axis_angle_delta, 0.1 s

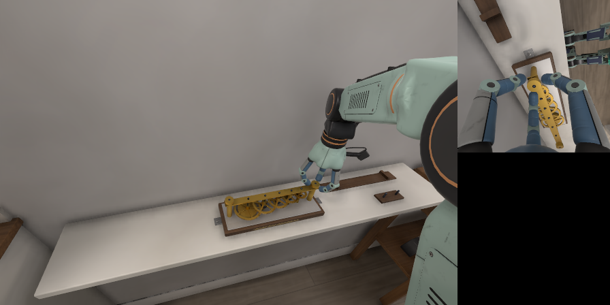R 408 -165 103, -1 0 -100, -65 76 1, 31, tips 0 -24 147, 20 11 146, -21 11 146. Base. Camera 65 190 558, 75 -18 -63, -23 -97 0

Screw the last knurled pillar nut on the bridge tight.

position: 0.0 0.0 0.0; rotation: 0.16 -0.14 -0.98 0.3; gripper: 2.2; thumb: 0.0 0.6 0.0; index: -0.4 -0.2 0.0; middle: 0.4 -0.2 0.0
